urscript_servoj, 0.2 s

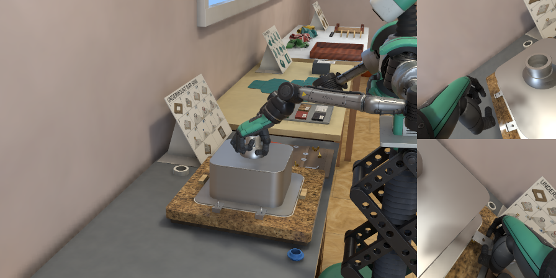R joints 56 10 -73 87 20 -77 62, 507 86 854, 0 1 -100, 99 16 0, 10, tips 18 30 106, 18 64 108, 6 45 63, -10 43 56, -22 42 50. L joints 100 103 -100 124 67 -55 34, 419 412 990, 1 0 -100, -100 -9 0, 13, tips 17 -27 106, 17 -67 107, 7 -43 74, -9 -40 66, -21 -39 60. Torso joints 289. Base. Camera 144 1618 1513, 29 -89 -36, -95 -31 0
servoj([0.9832, 0.1782, -1.2728, 1.5199, 0.3452, -1.3398, 1.0866]) # right
rq_move(228) # right
set_thumb([0.018, 0.030, 0.106]) # right
set_index([0.018, 0.064, 0.108]) # right
set_middle([0.006, 0.045, 0.063]) # right
set_ring([-0.010, 0.043, 0.056]) # right
set_little([-0.022, 0.042, 0.050]) # right
servoj([1.7517, 1.7930, -1.7406, 2.1715, 1.1703, -0.9570, 0.5882]) # left
rq_move(220) # left
set_thumb([0.017, -0.027, 0.106]) # left
set_index([0.017, -0.067, 0.107]) # left
set_middle([0.007, -0.043, 0.074]) # left
set_ring([-0.009, -0.040, 0.066]) # left
set_little([-0.021, -0.039, 0.060]) # left
set_torso([0.289])
set_base([0.000, 0.000, 0.0000])

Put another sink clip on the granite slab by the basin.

servoj([0.9782, 0.1479, -1.2734, 1.4881, 0.3169, -1.3634, 1.1321]) # right
rq_move(255) # right
set_thumb([0.018, 0.038, 0.102]) # right
set_index([0.019, 0.056, 0.104]) # right
servoj([1.7516, 1.7934, -1.7408, 2.1707, 1.1711, -0.9561, 0.5871]) # left
set_thumb([0.017, -0.027, 0.107]) # left
